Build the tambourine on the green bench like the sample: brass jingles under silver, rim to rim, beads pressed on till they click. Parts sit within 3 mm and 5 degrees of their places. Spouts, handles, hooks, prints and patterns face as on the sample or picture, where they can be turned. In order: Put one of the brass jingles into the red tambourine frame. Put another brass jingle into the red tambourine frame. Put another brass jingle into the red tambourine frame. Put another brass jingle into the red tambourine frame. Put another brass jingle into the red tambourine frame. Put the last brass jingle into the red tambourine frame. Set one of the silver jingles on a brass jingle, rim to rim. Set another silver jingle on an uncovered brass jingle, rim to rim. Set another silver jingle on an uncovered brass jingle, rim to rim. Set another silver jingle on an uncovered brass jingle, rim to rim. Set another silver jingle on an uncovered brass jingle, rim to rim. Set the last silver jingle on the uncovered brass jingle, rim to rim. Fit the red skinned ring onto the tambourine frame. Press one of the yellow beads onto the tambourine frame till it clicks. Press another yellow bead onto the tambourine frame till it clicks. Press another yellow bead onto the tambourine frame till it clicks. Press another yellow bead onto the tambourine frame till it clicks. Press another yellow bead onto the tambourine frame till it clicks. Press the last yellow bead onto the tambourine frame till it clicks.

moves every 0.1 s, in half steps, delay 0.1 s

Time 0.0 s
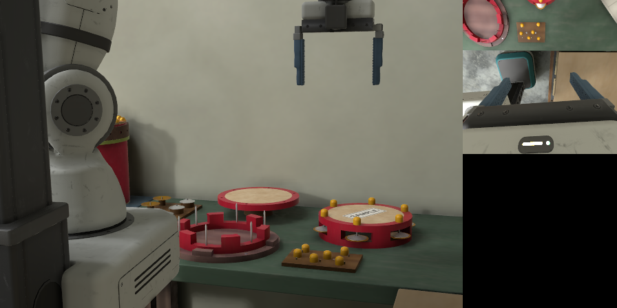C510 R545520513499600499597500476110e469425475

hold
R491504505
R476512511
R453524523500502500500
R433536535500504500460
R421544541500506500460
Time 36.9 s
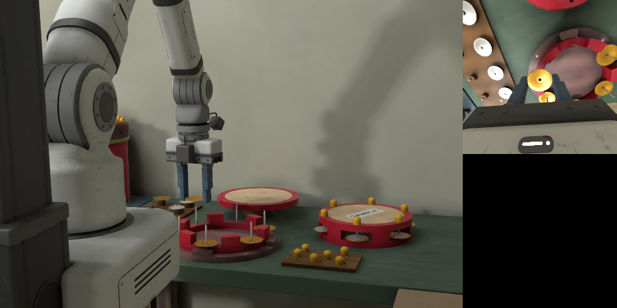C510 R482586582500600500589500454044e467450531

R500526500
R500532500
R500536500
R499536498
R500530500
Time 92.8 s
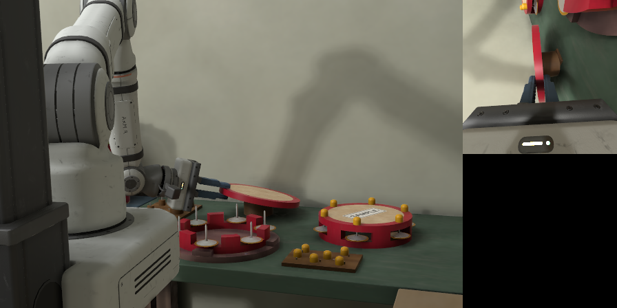C510 R498587616591522534479597492013e446488559

hold
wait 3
R499494498501500498500
R498486494502500493500
R495476491505500488500
R495468489507500483500
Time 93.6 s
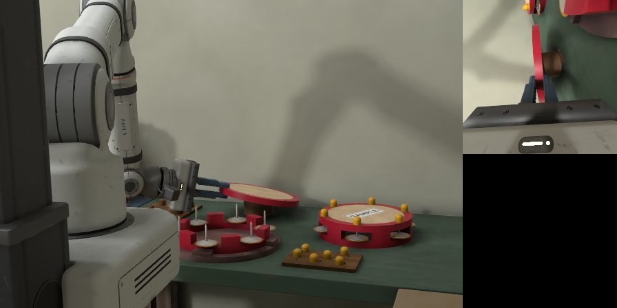C510 R498584614592518535483598494013e445488558

R494464487508500479500
R496464487508500479500
R496470489505502484500
R498478492505502488500
R499488496502500493500
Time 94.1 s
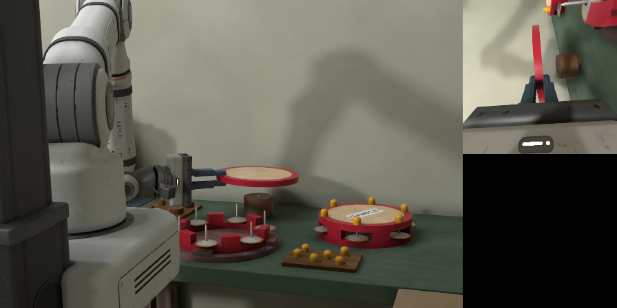C510 R497576612594501535499600500013e443488559

hold
R500498500501500498500
R500498500
hold
hold
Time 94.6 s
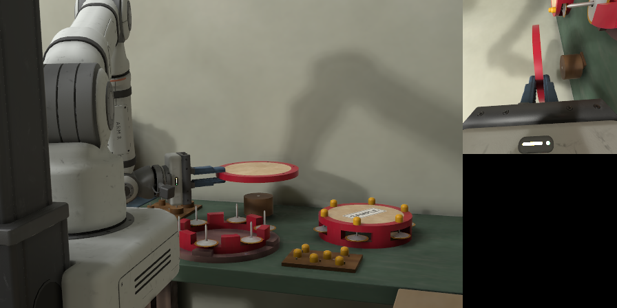C510 R497576612594500535500600500013e443488559

hold
B497500500
B487500500
B474500500
R498494494 B462500500
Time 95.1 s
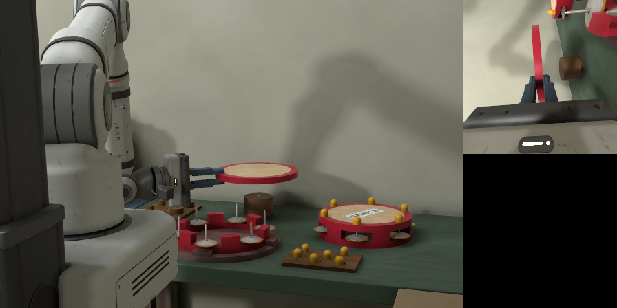C510 R495576606594500535500600500013e442488553

B453500500
B448500500
B448500500
B451500500
B458500500
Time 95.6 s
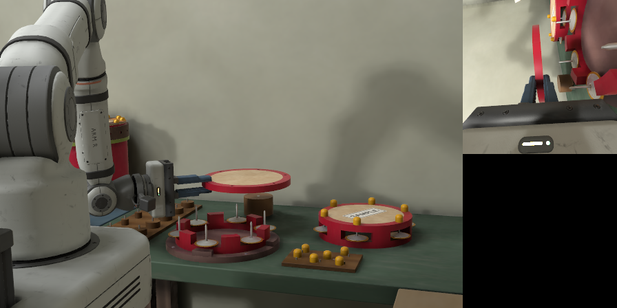C510 R489576580594500535500600500013e435488527

B469500500
B482500500
hold
hold
hold
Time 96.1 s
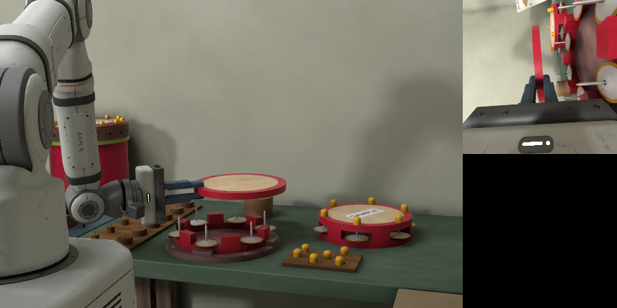C510 R486576572594500535500600500013e433488519

hold
R500498494500496500500
R499500490500490500500
R500498481501482498500
R501498475501476498500
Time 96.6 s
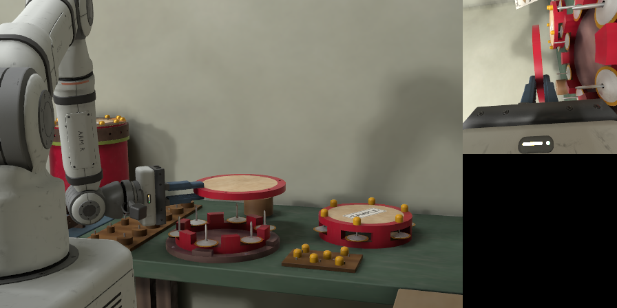C510 R486576570591500542500600500013e434486518

R503498468499472498500
R502498466499468498500
R504500465501466498500
R506500467502466499500
R507500469500466500500
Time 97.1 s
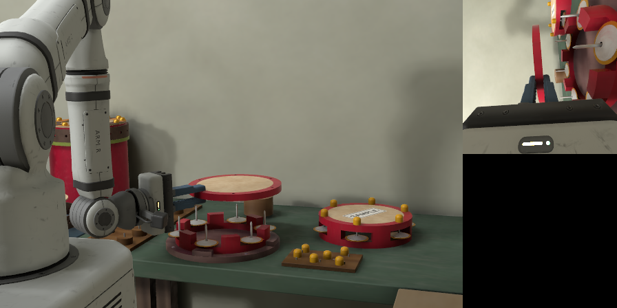C510 R487576560571500570500600500013e444483517

R507498469499466498500
R510498470499466498500
R510500472500466500500
R510500472502466499500
R511500474501466498500
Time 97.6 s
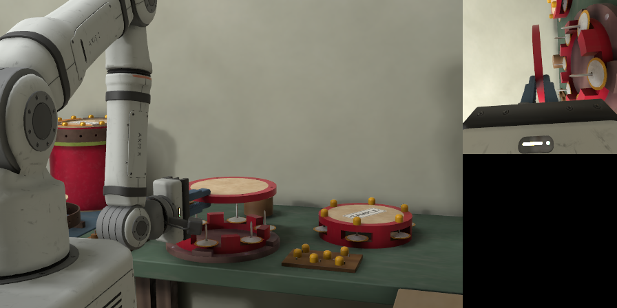C510 R489576553548500588500600500013e465483513

R514500477501466498500
R514502477500468500500
R513508479500470500500
R510516484501476498500
R508526491501484498500
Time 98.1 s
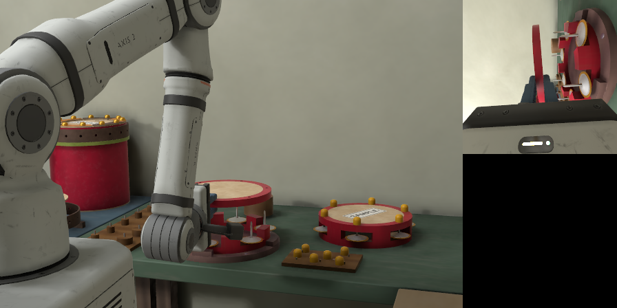C510 R492578547521500598500600500013e488486503

R503530497500490500500
R502522499500496500500
hold
hold
hold
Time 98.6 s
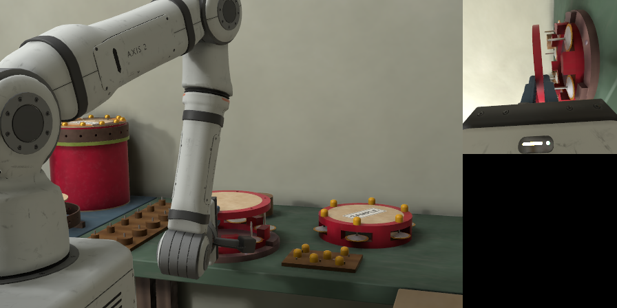C510 R493582547517500599500600500013e492490502

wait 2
R499502496
R496506495501498502500
R496510495
R499510498
R500510500
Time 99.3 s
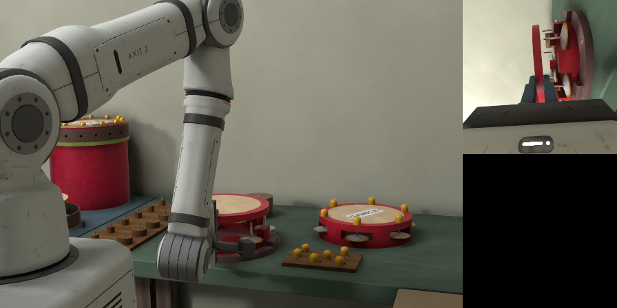C510 R492584546516501599499600500013e493492503

R500510500
R499510498
R500510500
R500510500500500500500
R500510500
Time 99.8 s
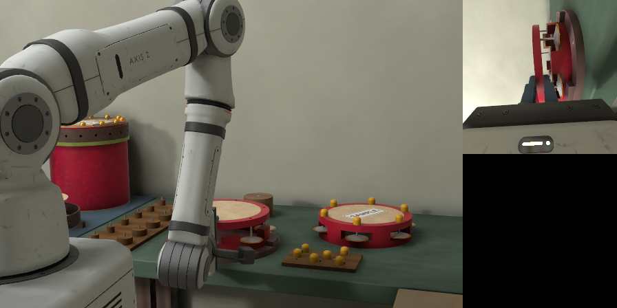C510 R492588546516501599499600499013e494496504

R499510498
R500510500
R500508500
R500504500
hold
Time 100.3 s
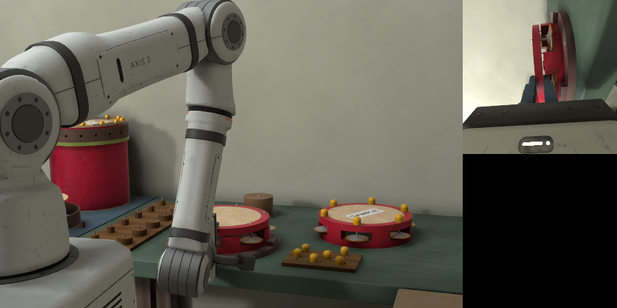C510 R492590546516501599499600499013e494498504

hold
R500500500500500500510
R500500500500500500505
hold
hold
hold
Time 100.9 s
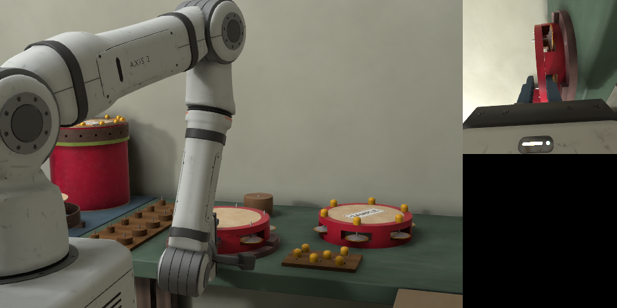C510 R492590546516501599499600499017e494498504

hold
R498500492
R497500476
R494498460498500501508
R492490454495500497500
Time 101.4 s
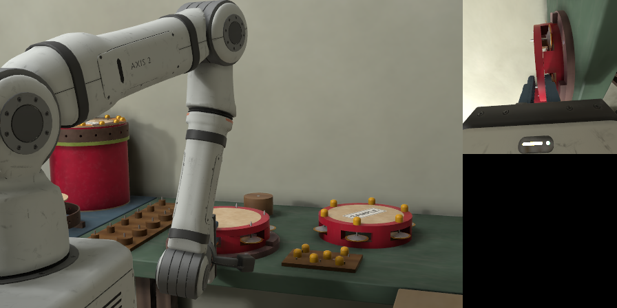C510 R491590542516501599499600499018e496499503

R493478458490500495500
R499470477482500489500
R506468494474500483500
R515472502470502478500
R521478502470502478500
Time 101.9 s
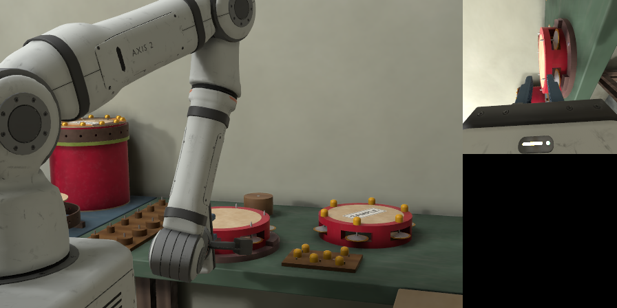C510 R492583536517515597509598483026e495482496

R524486503470502478500
R525492501470502478500
R525494501468500478500
R526496503469498480500
R526498503469498480500
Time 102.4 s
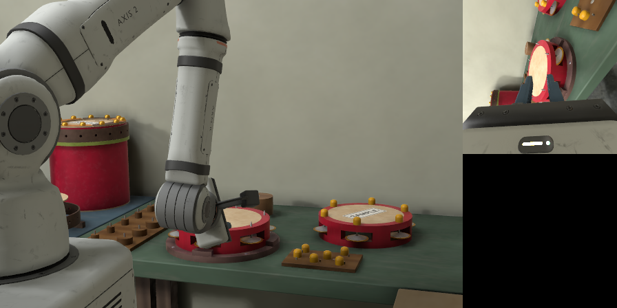C510 R499581536524539589531584455026e489465489

R526498503469498480500
R524498503467498481500
R523500501468498483500
R523500501466496485500
R526498503466494485500
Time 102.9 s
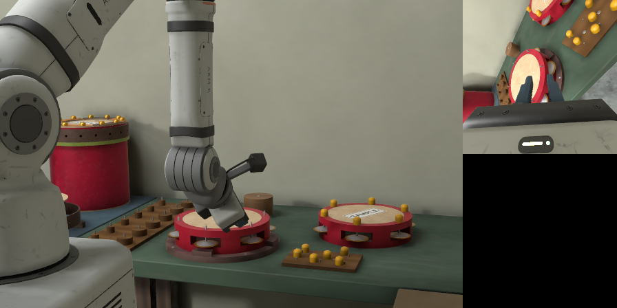C510 R506581537530559575545560434026e481453483

R526498503465494488500
R526500503464494490500
R528500502464494492500
R530500501463492497500
R532500501463492501500
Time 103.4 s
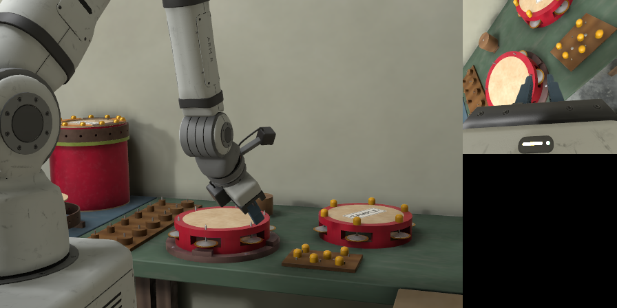C510 R512581538532576557554535423026e476447479

R534500500464492505500
R534500502465492509500
R534500502466492511500
R536502501466492511500
R536506501467492514500
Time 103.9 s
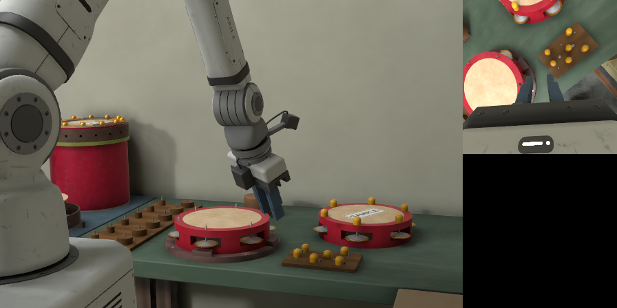C510 R522581539522593528560510420026e478449480

R536514501468494518500
R534522502469492520500
R526532503471492521500
R517540501479494521500
R508544500488496514500
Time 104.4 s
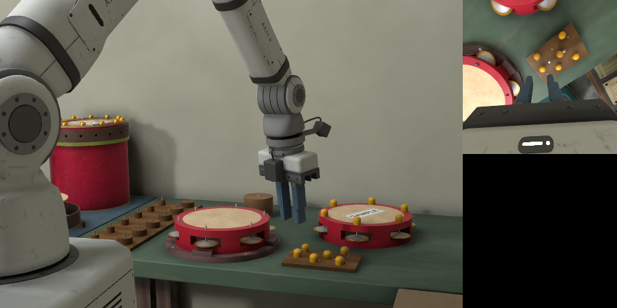C510 R530586539505600504564500423026e488462487

R504540499494498506500
R500522500499500502500
R500506500
hold
hold
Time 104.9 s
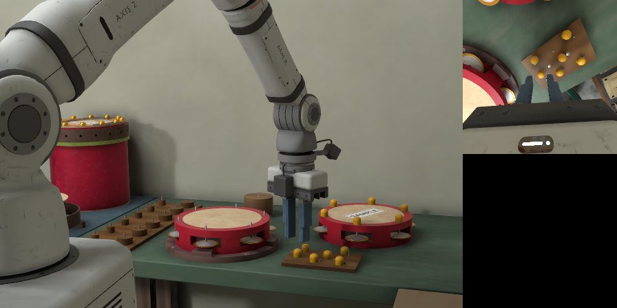C510 R531593539500600500565500424026e491467489

R501510498
R501522496
R501530496
R500530500
R500522500
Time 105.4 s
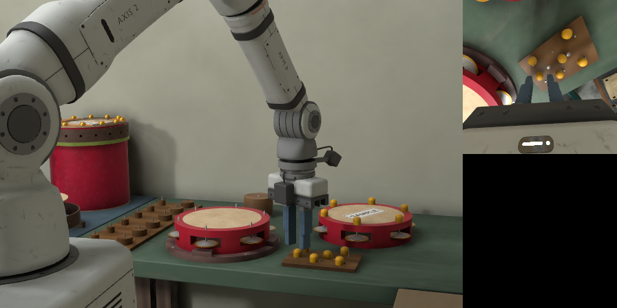C510 R531599539500600500565500424026e492470491

R500514500
R500506500
hold
R500500500500500500474
hold
hold
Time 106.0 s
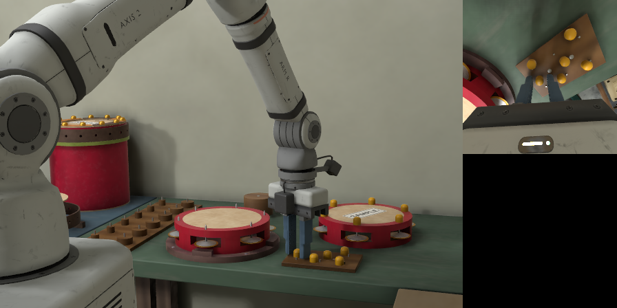C510 R531601539500600500565500424026e493471491

hold
hold
hold
R499496498
R499484498
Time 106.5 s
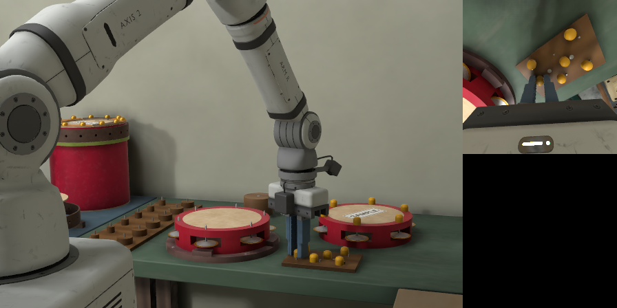C510 R531601539500600500565500424014e493471491

R498466501
R495440504
R487422506
R471424513
R450442522
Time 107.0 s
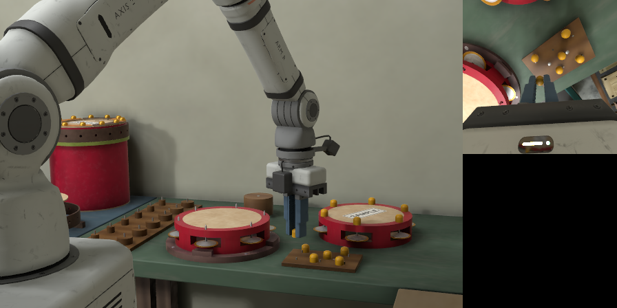C510 R529587540500600501565500424014e487461487

R433468533
R424488538
R435498533
R453498523
R476500511
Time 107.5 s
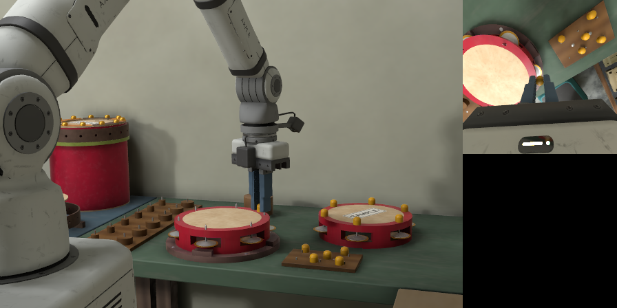C510 R511580548500600500565500424014e477457490

R493500504
hold
R500500500
hold
R499508498
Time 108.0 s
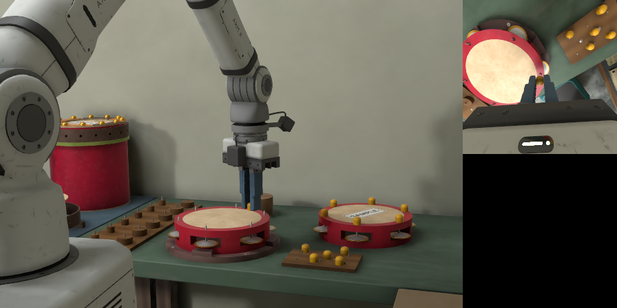C510 R510581549500600500565500424014e476457491

R499516496
R499520496
R499522498
R500522500
R500520500
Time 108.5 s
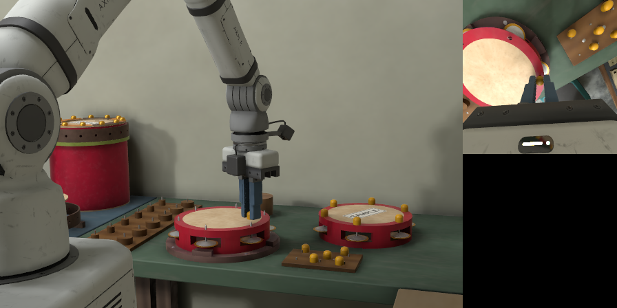C510 R510586548500600500565500424014e477460492

R500520500
R500520500
R500514500
hold
hold
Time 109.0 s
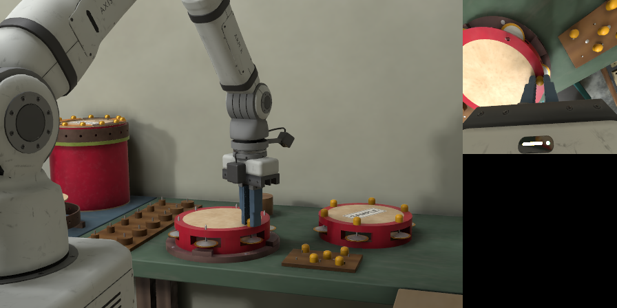C510 R510588548500600500565500424014e478461494

R500506500
R500502500
R500500500
R500500500500500500512
hold
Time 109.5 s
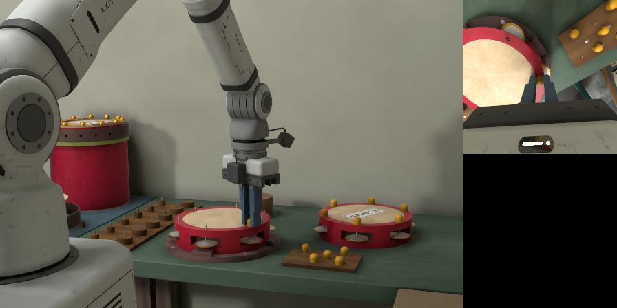C510 R510588548500600500565500424015e478461493

hold
hold
hold
hold
R500484500
R502468499
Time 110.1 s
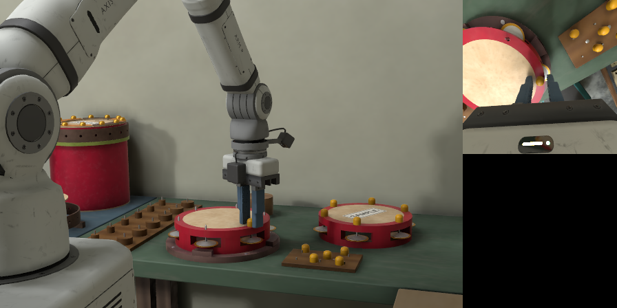C510 R510587549500600500565500424026e478461493

R517464493500498500500
R535472485
R561484475500496500500
R582492468500496500500
R592502465500494500500
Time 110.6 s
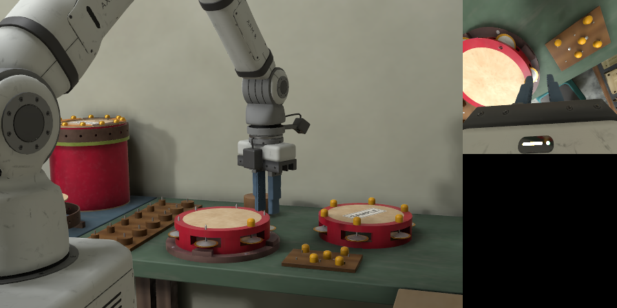C510 R522581544500600500567500426026e483459488

R590512466500492500500
R582532468499494498500
R573546471499494498500
R550550480
R530542489500498500500
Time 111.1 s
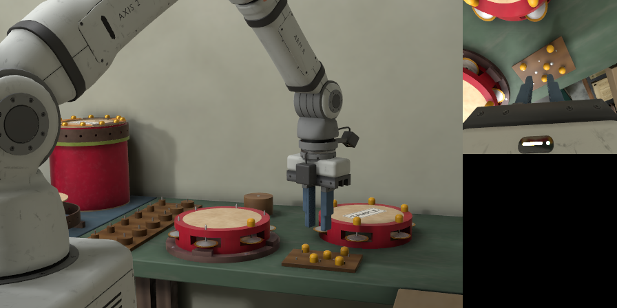C510 R543591536500600500571500430026e496468486

R511524495
R504508499
hold
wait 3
R498498499
hold
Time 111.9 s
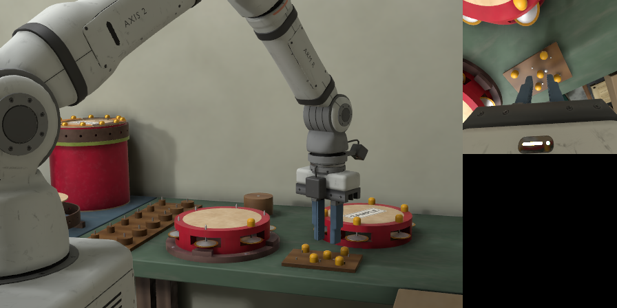C510 R544593536500600500571500430026e497471487

hold
hold
R501510498
R503522497
R502530499
R500530500
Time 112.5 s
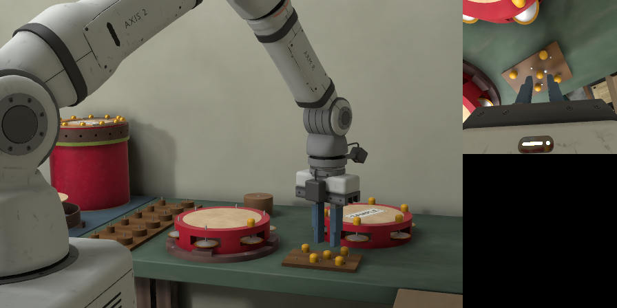C510 R544596535500600500571500430026e498473487

R500524500
R502514499
R500506500
hold
R500500500500500500474
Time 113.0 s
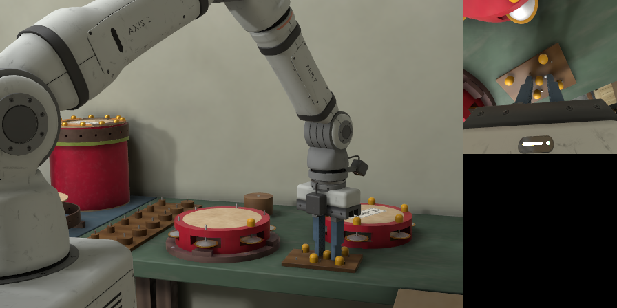C510 R544601536500600500571500430026e499475488

hold
hold
hold
hold
hold
